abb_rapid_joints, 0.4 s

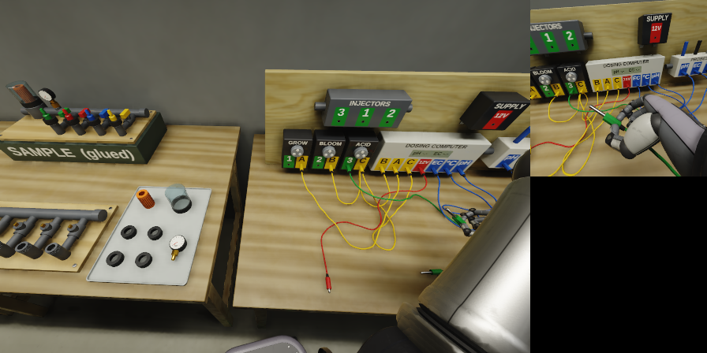R joints 137 42 -77 97 -85 88 104, 284 -528 144, 49 61 -62, 75 -66 -6, 1, tips 15 31 90, 15 52 91, 5 38 53, -8 36 47. Torso joints 711. Base. Head -12 48. Camera 127 -19 603, 66 -14 -74, -21 -98 0
MoveAbsJ [137.3,41.7,-77.0,97.0,-85.2,88.1,104.2], vmax, fine, tool0;
g_MoveTo 1.4;
Set_thumb [15.2,30.7,90.3];
Set_index [14.8,51.5,91.5];
Set_middle [5.4,37.8,52.6];
Set_ring [-8.3,36.4,46.6];
Set_torso [711.3];
Set_base [0.0,0.0,0.0];
Set_head [-12.0,47.9];

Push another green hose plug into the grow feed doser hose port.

MoveAbsJ [141.3,28.6,-59.5,114.1,-59.6,68.3,107.8], vmax, fine, tool0;
g_MoveTo 0.0;
Set_thumb [17.7,50.7,76.3];
Set_index [19.3,32.5,78.5];
Set_middle [5.4,37.8,52.9];
Set_ring [-8.3,36.8,46.2];
Set_torso [712.2];
Set_base [-0.1,-0.2,0.0];
